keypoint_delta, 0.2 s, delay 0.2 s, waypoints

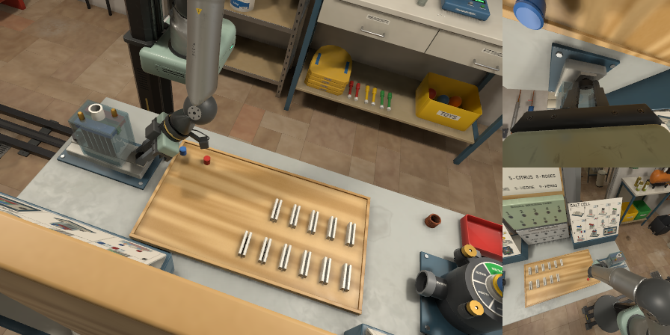R -197 701 515, -67 73 -12, 18 0 -98, 25. Base. Camera 757, 10 81 58, 99 -13 0

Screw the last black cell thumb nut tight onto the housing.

R488500441541500589504500644 B500500500
